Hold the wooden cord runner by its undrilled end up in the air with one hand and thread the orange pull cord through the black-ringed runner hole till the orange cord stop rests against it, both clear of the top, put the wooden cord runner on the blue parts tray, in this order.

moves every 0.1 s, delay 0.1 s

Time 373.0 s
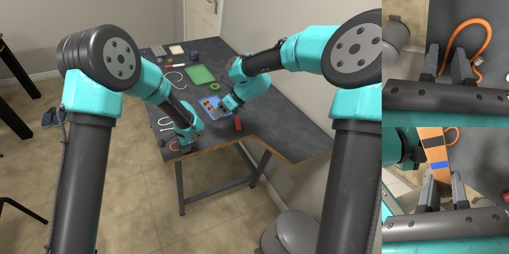C548 R528639390442582501549534581021 L497676377500600500460500592024

hold
L500501500
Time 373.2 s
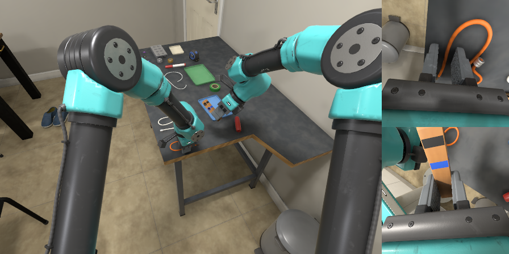C548 R528639390442582501549534581021 L497677377500600500460500592024

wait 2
L500501500
L500502500
L500503500
hold
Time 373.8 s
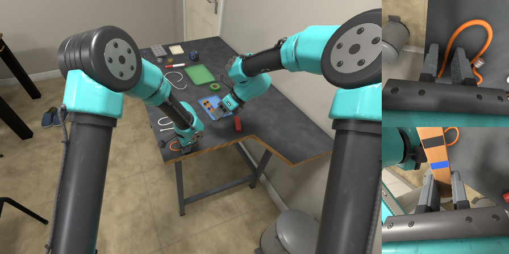C548 R528639390442582501549534581021 L497677377500600500460500592024

L500503500500500500500
hold
hold
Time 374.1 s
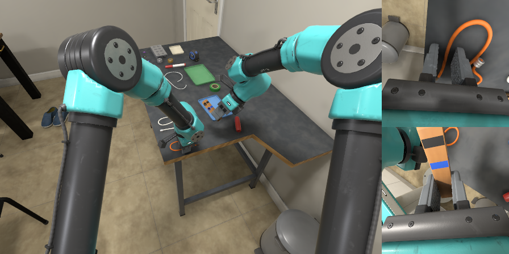C548 R528639390442582501549534581021 L497677377500600500460500592024

L500502500500500500476
L500501500
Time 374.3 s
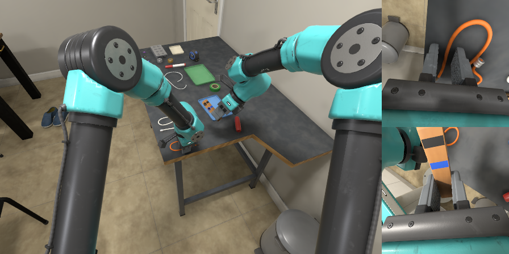C548 R528639390442582501549534581021 L497677377500600500460500592024

hold
hold
